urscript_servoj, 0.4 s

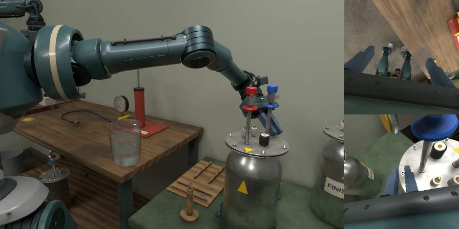R joints 42 102 -76 63 71 -96 -55, 50 -790 986, -76 -24 -61, -31 95 2, 14. L joints 118 12 -97 72 -63 98 -120, 482 28 1176, 0 0 -100, 0 -100 0, 110. Torso joints 414. Base. Camera -553 -409 1231, 95 -11 -29, -11 -99 0
servoj([0.7367, 1.7856, -1.3307, 1.0934, 1.2386, -1.6704, -0.9624]) # right
rq_move(222) # right
servoj([2.0681, 0.2116, -1.6915, 1.2595, -1.1041, 1.7082, -2.0908]) # left
rq_move(0) # left
set_torso([0.414])
set_base([0.000, 0.000, 0.0000])

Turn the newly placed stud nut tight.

servoj([0.7305, 1.8341, -1.3795, 1.1545, 1.2746, -1.6224, -0.9372]) # right
rq_move(223) # right
set_base([0.000, 0.000, 0.0017])
